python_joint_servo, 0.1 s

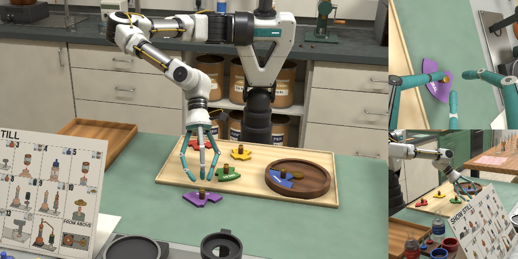R joints 112 58 -115 109 -121 49 -62, 677 -217 837, 64 10 -76, 51 -80 32, 36, tips 0 -24 199, 21 12 199, -21 12 200. Torso joints 249. Camera 1766 -174 1516, -90 -5 -43, -6 100 1
arm.servo_j([1.960, 1.004, -2.000, 1.903, -2.107, 0.855, -1.091])
arm.gripper.move(0.036)
arm.move_thumb(0.000, -0.024, 0.199)
arm.move_index(0.021, 0.012, 0.199)
arm.move_middle(-0.021, 0.012, 0.200)
torso.move(0.249)

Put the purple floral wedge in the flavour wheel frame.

arm.servo_j([1.912, 0.977, -2.000, 1.873, -2.157, 0.827, -1.057])
arm.move_thumb(0.000, -0.025, 0.199)
